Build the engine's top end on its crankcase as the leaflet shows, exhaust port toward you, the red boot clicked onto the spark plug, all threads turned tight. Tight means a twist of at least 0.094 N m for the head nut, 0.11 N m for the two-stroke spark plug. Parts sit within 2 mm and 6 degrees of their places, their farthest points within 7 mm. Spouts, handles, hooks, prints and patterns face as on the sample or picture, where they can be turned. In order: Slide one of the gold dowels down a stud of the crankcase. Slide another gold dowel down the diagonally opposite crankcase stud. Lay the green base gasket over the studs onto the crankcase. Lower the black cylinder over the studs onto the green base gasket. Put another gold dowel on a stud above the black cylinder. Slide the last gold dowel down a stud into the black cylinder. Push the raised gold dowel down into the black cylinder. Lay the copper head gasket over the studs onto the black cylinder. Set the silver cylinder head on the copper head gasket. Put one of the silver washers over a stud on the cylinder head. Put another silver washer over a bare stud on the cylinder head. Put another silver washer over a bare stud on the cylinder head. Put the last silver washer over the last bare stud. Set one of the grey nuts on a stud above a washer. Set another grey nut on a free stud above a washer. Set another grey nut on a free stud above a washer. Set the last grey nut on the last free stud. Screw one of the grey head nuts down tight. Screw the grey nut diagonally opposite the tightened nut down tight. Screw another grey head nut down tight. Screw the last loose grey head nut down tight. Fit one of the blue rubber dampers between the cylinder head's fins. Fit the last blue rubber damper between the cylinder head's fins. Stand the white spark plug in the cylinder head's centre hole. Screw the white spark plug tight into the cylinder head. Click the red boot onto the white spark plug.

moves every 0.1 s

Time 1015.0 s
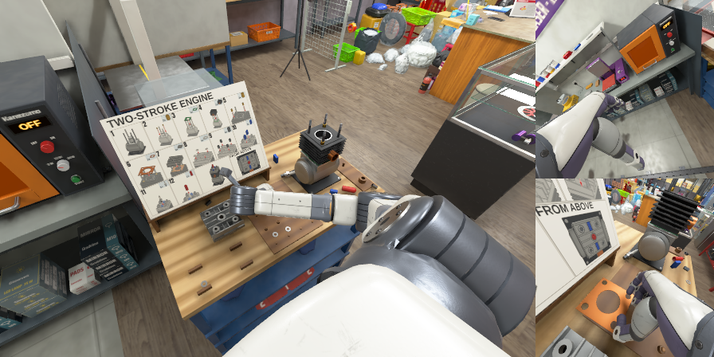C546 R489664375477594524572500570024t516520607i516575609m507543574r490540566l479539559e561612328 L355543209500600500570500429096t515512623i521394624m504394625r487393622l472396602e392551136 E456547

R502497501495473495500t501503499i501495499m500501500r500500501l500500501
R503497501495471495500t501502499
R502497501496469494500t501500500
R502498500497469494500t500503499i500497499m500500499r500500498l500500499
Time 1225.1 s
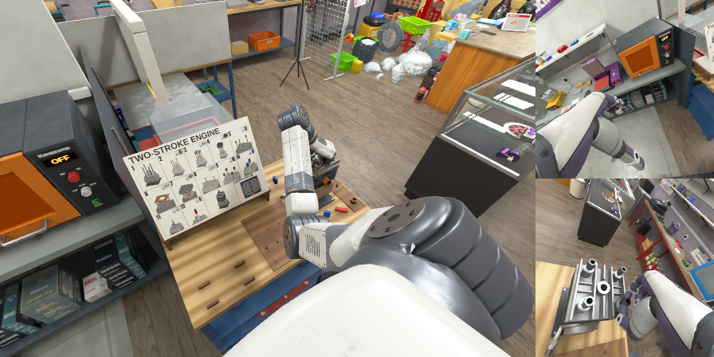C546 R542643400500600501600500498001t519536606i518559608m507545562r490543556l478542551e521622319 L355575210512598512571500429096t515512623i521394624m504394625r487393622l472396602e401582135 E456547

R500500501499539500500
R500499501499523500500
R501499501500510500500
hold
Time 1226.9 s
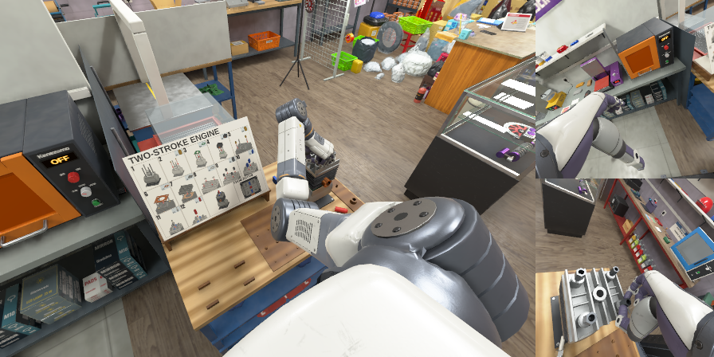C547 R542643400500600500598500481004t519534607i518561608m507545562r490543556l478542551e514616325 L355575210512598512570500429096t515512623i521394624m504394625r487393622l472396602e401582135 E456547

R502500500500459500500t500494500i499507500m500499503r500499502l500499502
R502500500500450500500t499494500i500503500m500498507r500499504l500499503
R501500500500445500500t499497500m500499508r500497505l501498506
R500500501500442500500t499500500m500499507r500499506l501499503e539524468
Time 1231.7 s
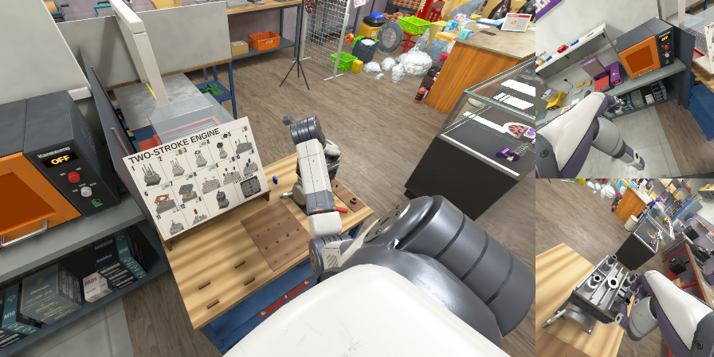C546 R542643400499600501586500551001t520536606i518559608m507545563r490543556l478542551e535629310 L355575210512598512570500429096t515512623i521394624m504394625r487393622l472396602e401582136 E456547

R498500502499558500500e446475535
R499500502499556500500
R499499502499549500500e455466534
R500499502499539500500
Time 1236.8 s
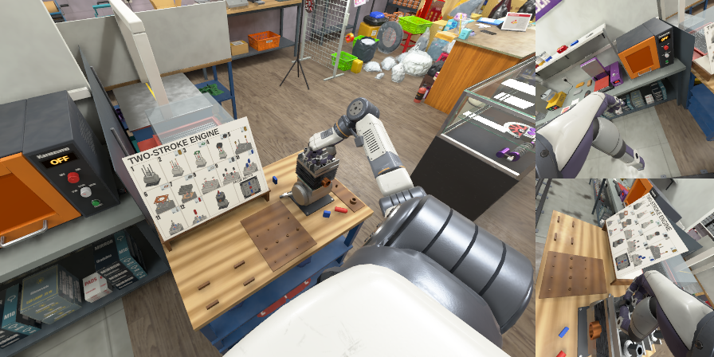C546 R541644401501600500401501515002t516534606i519558607m506543571r490540563l479540557e574607325 L355575210512598512570500429096t515512623i521394624m504394625r487393622l472396602e400582135 E456547

R502500500500558500500t506531477i507472476m501500497r500500497l501500498
R501500500501558500500m500500497r500500497l501501498e494532459
R501500500501557500500i507471476m500500497r500500497l500501498
R500500499500557500500e476529471
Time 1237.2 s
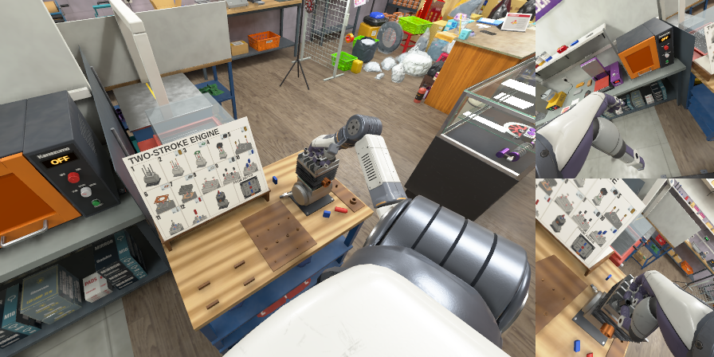C546 R542643401500600500439500579001t515536606i519559608m506543567r490540560l479541554e573619309 L355575210512598512571500429096t515512623i521394624m504394625r487393622l472396602e401582135 E456547

R500500499500557500500m500500497r500501497l500500498
R500500499500557500500
R499500499500558500500m500500497l500501498
R499500499499557500500m500501498r499501499
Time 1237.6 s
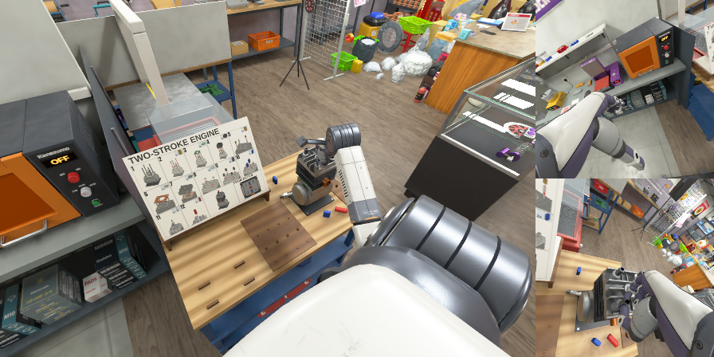C546 R542643401500600501500499600000t516536606i518559608m506543564r490541557l479541552e560628303 L355575210512598512571500429096t515512623i521394624m504394625r487393622l472396602e401582135 E456547

R499500500499557500500
R499500500499558500500
R499500500499558499500t507529476m500501499r500501499l500500499
R498500501499557500500
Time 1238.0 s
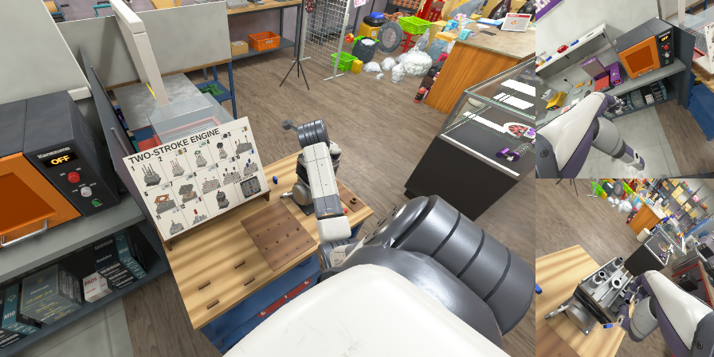C546 R543643400500600501575499566001t517536606i518559608m506545563r490542556l478542551e540630307 L355575210512598512570500429096t515512623i521394624m504394625r487393622l472396602e401582135 E456547

R499500501499558500500
R499500501499558500500e445475535
R499500501499556500500
R499500502499549500500e459467534
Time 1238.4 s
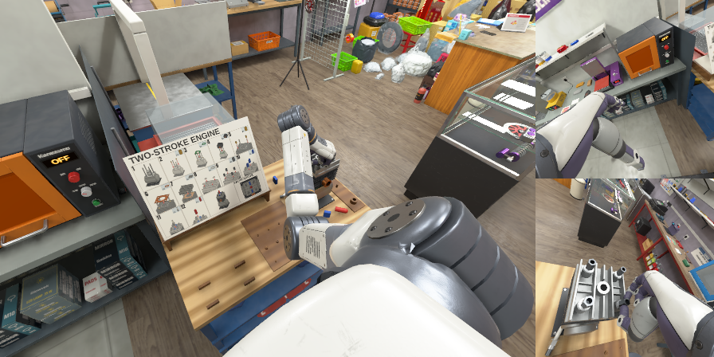C546 R542643400500600501600500498001t517536606i518558608m506545562r490542556l478542551e521623319 L355575210512598512570500429096t515512623i521394624m504394625r487393622l472396602e401582135 E456547

R500500502499539500500e470469530
R500500502499523501500
R501500501499510501500
hold
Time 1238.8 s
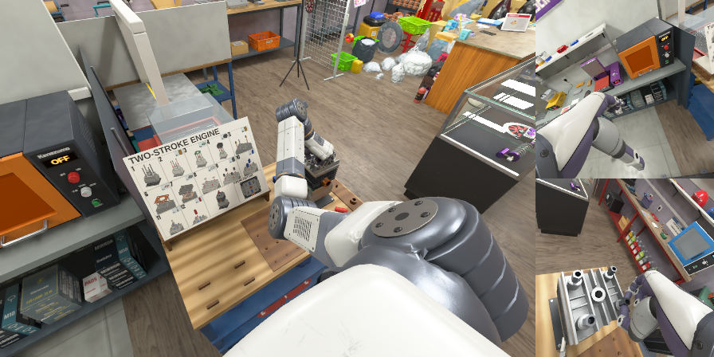C546 R541644400501600501595500470001t517536606i518558608m506545562r490542556l478542551e513615326 L355575210512598512570500429096t515512623i521394624m504394625r487393622l472396602e401582135 E456547

hold
hold
R501500500500500500500
hold
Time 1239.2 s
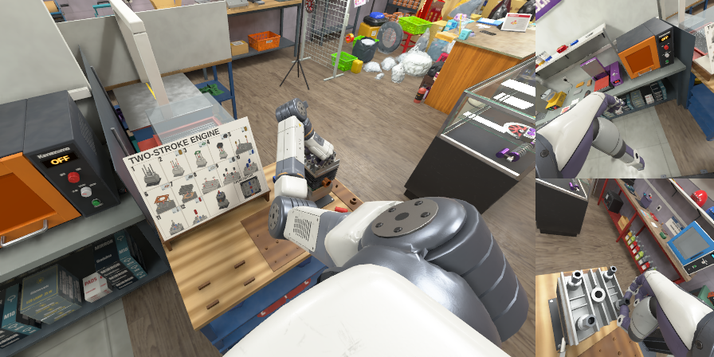C546 R541644399501600501595499470001t517536606i518559608m506545562r490542556l478542551e513615326 L355575210512598512570500429096t515512623i521394624m504394625r487393622l472396602e401582135 E456547

hold
hold
R501500501499499501500t504520487i505480487
R502500502498496501500t501504498i501496498
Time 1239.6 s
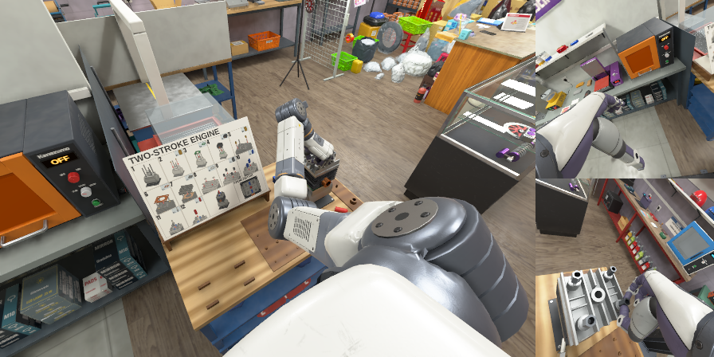C546 R541643399501600501595499470001t517535606i518558608m506545562r490542556l478542551e513615326 L355575210512598512570500429096t515512623i521394624m504394625r487393622l472396602e401582135 E456547

R502500502498485501500t500498500i500502500
R502500502499473501500t500496500i499504500
R501500501499459501500t500494501i499507500m500499502r500499501l500499501
R501500501499449500500t500495500m500499506r500497503
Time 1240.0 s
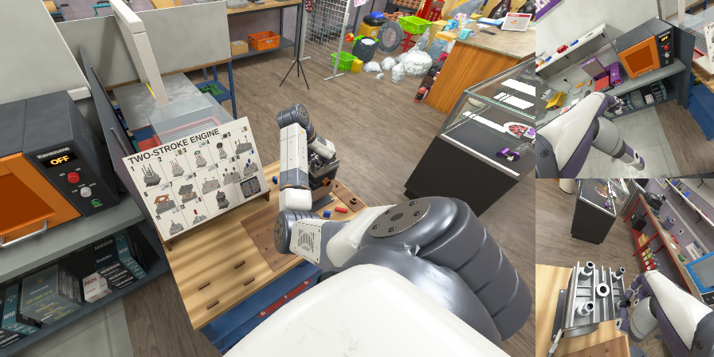C547 R542644400500600500600500508009t517530607i518563608m506544563r490542557l478541551e516620320 L355575210512598512570500429096t515512623i521394624m504394625r487393622l472396602e401582135 E456547

R500500500500443500500t501497499i500503500r500499506l501498505
R501499500500442500500t501500499m500500506r500499505l501499504e542525467
R500499501500442500500m500500506e552520472
R500500502500442500500t500501500i500499500r500500502l500500502e559513478
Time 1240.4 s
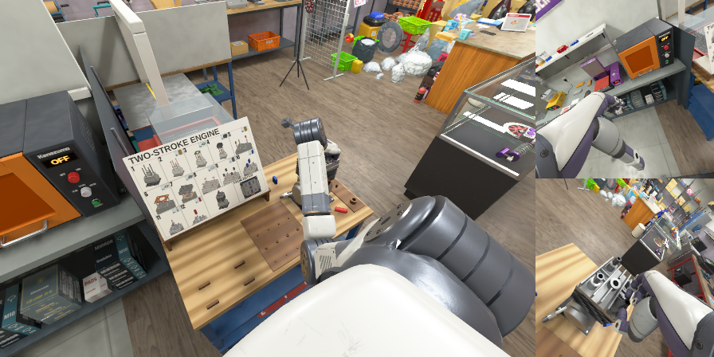C546 R542643400501600500573500568011t518528606i518565608m506544571r490540562l478540555e530630308 L355575210512598512570500429096t515512623i521394624m504394625r487393622l472396602e401582135 E456547

R500501502500442501500m500500503r500500502e562505483
R500500502500442501500r500500502l500500502
R500499502500442501500m500500501r500500502
R499499502500442501500r500500502l500500502
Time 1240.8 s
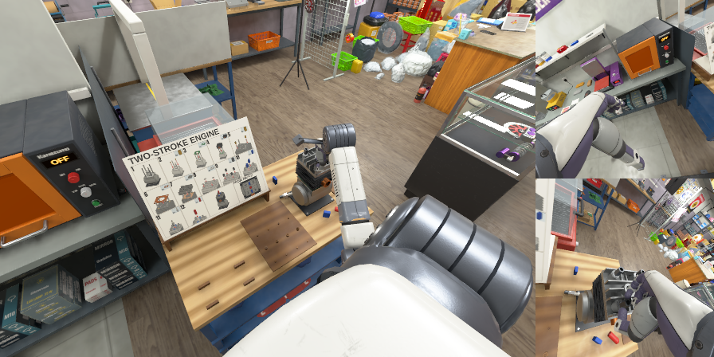C546 R542644401501600500496500600010t518529606i518564608m506544574r490540565l478540558e552630303 L355575210512598512570500429096t515512623i521394624m504394625r487393622l472396602e401582135 E456547

R499500502500443501500
R499501501499443501500r500500501l501500501
R500500501499442501500l501500501e534474524
R500500501499442501500
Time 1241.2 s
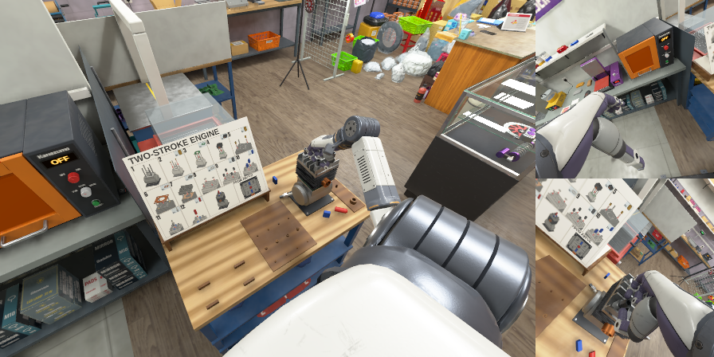C546 R542644401501600500436501577010t518529606i518564608m506544574r490540566l479539559e569622308 L355575210512598512570500429096t515512623i521394624m504394625r487393622l472396602e401582135 E456547

R499500502500442501500
R498499501499443501500
R499499501499443501500
R499499500499444501500
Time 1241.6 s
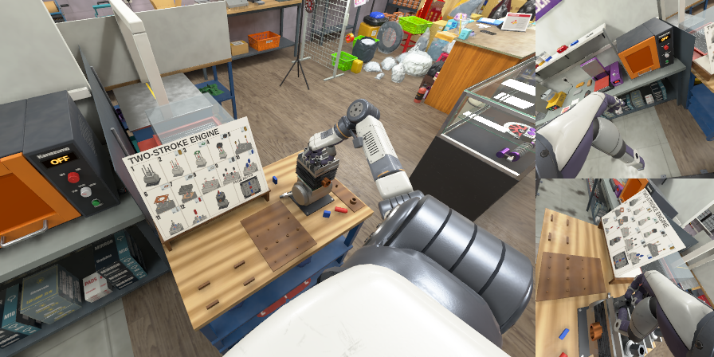C546 R541644401501600500400501502010t518529606i518564608m506544574r490540566l479539559e574609323 L355575210512598512570500429096t515512623i521394624m504394625r487393622l472396602e401582135 E456547

R500499500500451501500
R500499499500461500500
R501499499500477500500
hold
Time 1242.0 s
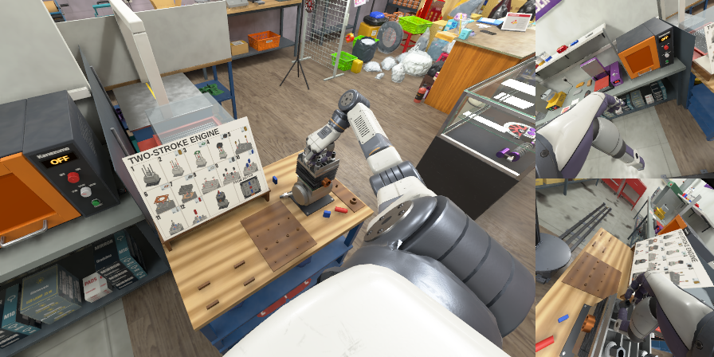C547 R541643401500600500409500458010t518529606i518564608m506544574r490540566l479539559e570599335 L355575210512598512570500429096t515512623i521394624m504394625r487393622l472396602e401582135 E456547

hold
R500500500
hold
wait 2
R499500501
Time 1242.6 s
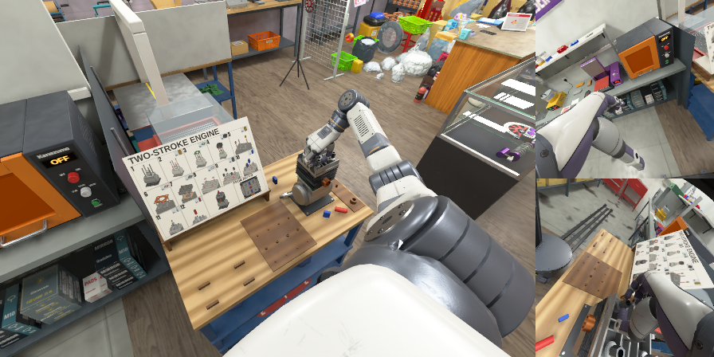C547 R541643401500600500409500458010t518529606i518564608m506544574r490540566l479539559e569598335 L355575210512598512570500429096t515512623i521394624m504394625r487393622l472396602e401582135 E456547

hold
hold
hold
Rt500505500i501495500
R500501500500501500500
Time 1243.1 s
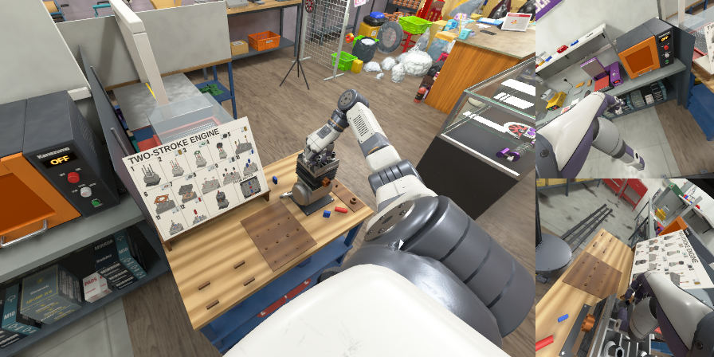C547 R541643401500600500409500458010t518529606i518564608m506544574r490540566l479539559e569598336 L355575210512598512570500429096t515512623i521394624m504394625r487393622l472396602e401582135 E456547

Ri500495500e504499498
R500500499500504500500t500498500i500495500
R500500500500514500500t500497500i500495500
R500500500500526500500t501504498i501495497
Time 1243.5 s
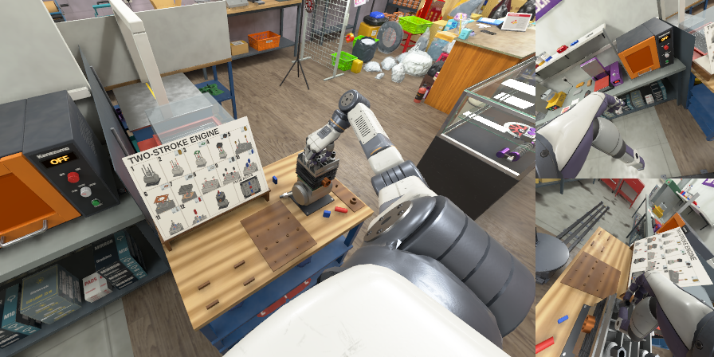C547 R541643401500600500408500461005t517531607i518558608m506544574r490540566l479539559e571599334 L355575210512598512570500429096t515512623i521394624m504394625r487393622l472396602e401582135 E456547

R501500500500541500500t502519490i503485489m500500498r500500498l500500498
R502500500500551500500t504530481i506477480m500500497r500500497
R502500500500556500500t505531477i507474477m500500497r500500497l501500497
R501500499501557500500t505532475i507472475m500500497r500500497
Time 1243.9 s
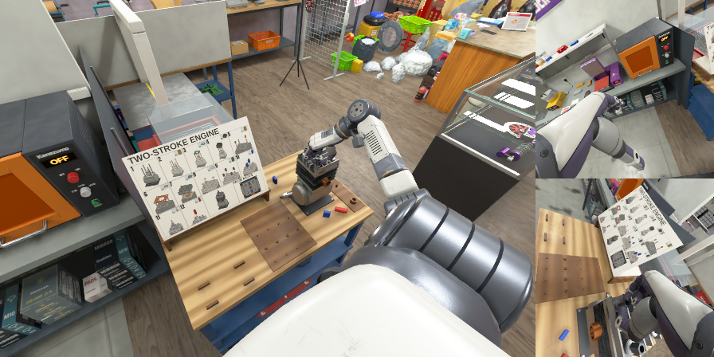C547 R541643401500600500401501515002t518533606i519557608m507544572r490540564l479540558e577609321 L355575209512598512570500429096t515512623i521394624m504394625r487393622l472396602e400582135 E456547

R500500498501557500500m500500497r500500497l501501498
R500500497501558500500m500500497r500500497l500500498e489529463
R499500498500558500500m500500497r500500497l500500498
R498500498500558500500
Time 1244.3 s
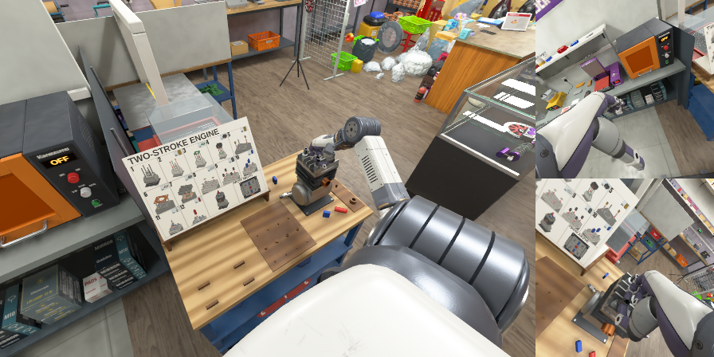C547 R542644401500600500438500578001t520536606i518559608m507544568r490540560l479540555e574620307 L355575210512598512571500429096t515512623i521394624m504394625r487393622l472396602e400582135 E456547

R497500499500558500500t502529476i508470474m500500497r500501497l500501498e461525487
R497500499500558500500
R497500499500558500500m500500497l500501498e441520503
R497500500499557500500
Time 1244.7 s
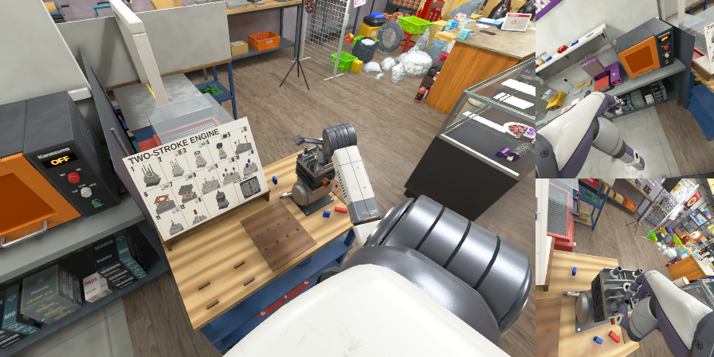C546 R542644401500600501518499598001t519536607i518559608m507544564r490541557l479541552e558629303 L355575210512598512570500429096t515512623i521394624m504394625r487393622l472396602e400582135 E456547

R497500500499557500500i508470473m500501498r499501499l500501499
R497500501499557500500
R497500501499558500500
R497500501499558500500r500502499
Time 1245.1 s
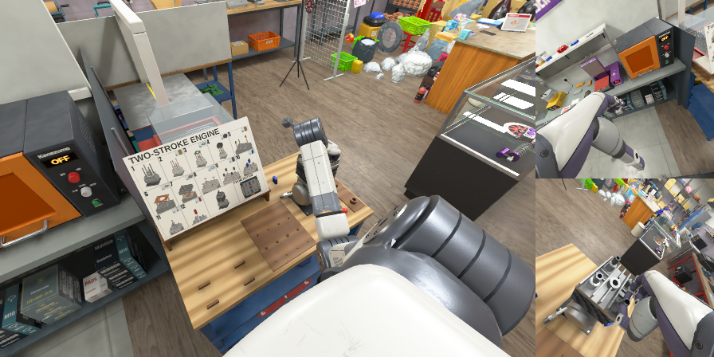C546 R542644400499600501581500559001t519536607i518559608m507545562r490541556l478542551e537629310 L355575210512598512571500429096t515512623i521394624m504394625r487393622l472396602e401582136 E456547

R498500502499558500500e439476534
R497500502499556500500
R498499502499549500500e453467533
R498499502499539500500e467469528
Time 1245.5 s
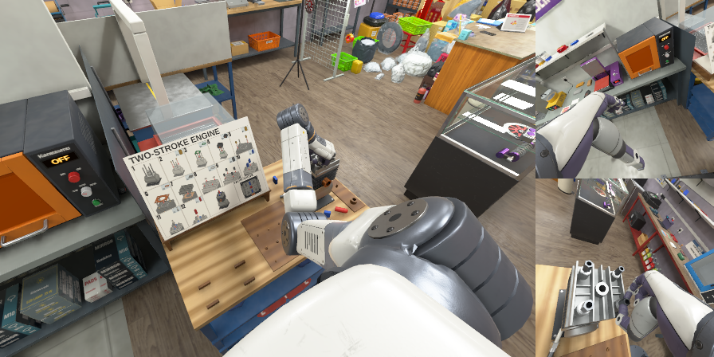C546 R542644400500600501600500491001t519536607i518559608m507545562r490543556l478542551e518620322 L355575210512598512570500429096t515512623i521394624m504394625r487393622l472396602e401582136 E456547

R499499502499523500500
R500499502499510500500
hold
hold
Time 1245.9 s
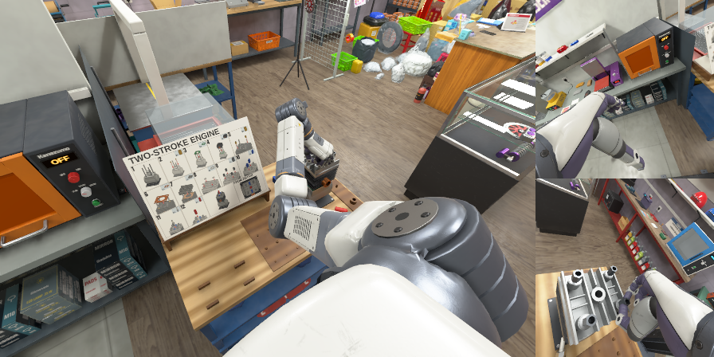C546 R541644400501600500596499470001t519536606i518559608m507545562r490543556l478542551e513614326 L355575210512598512570500429096t515512623i521394624m504394625r487393622l472396602e401582135 E456547

hold
R500499502500499501500t500516490i504481489
R500499502500496501500t500499500i500499500
R500500502500486501500t500498500i500502500
R501500502500473500500t500496500i499505500
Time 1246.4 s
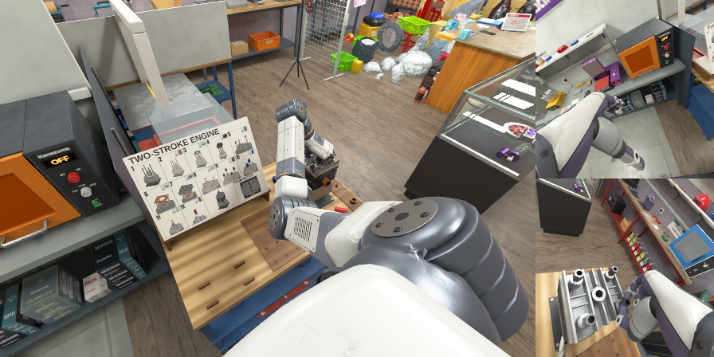C546 R541643400500600500597500476003t519534607i518559609m507545562r490543556l478542551e513616325 L355575210512598512570500429096t515512623i521394624m504394625r487393622l472396602e401582135 E456547

R501500501500459500500t500494500i499507499m500499503r500499502l500499501
R501499500500449500500t499494499i499505499m500499506r500497503l500500503
R500500500500444500500t499497500i500502500m500500507r500499505l500499504
R501500500500443500500t499500500i500499500m500500506r500499503e539524467
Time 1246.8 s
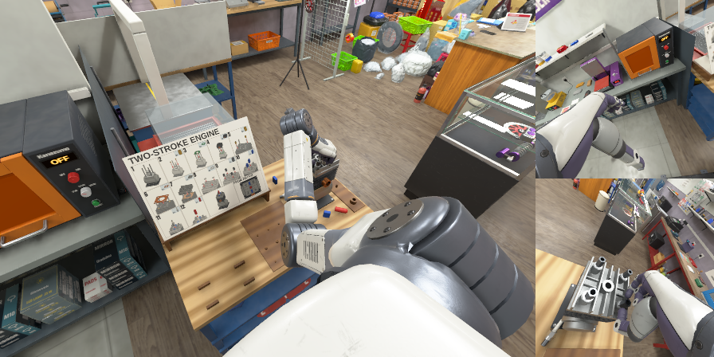C546 R542644400500600500593500537012t518528606i517566608m507544568r490541559l478541554e521626313 L355575210512598512570500429096t515512623i521394624m504394625r487393622l472396602e401582135 E456547

R501500501500443500500i500499500m500500505r500500502l501497504e550519473
R501500502500443500500m500499504r500500502l501498503e558513478
R501500502500443500500r500500502l501499503e562506484
R500500501500442501500r500500502
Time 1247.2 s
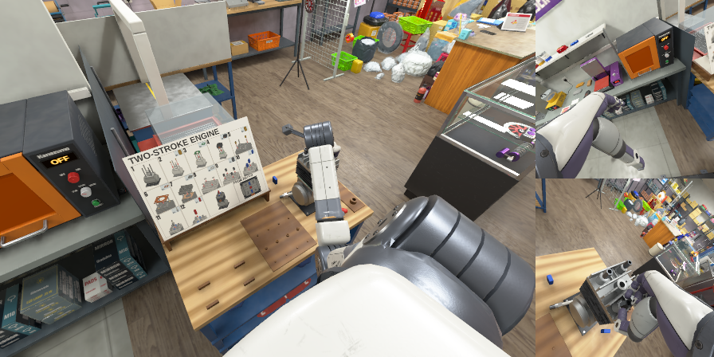C546 R542644401501600500551500586010t518529607i517565608m507543573r490541562l479539558e541631304 L355575210512598512570500429096t515512623i521394624m504394625r487393622l472396602e401582135 E456547

R500499501500442501500r500500502l500500502
R500499501500443501500r500500502l500500501
R500500502500443501500r500500502
R500501502499444501500
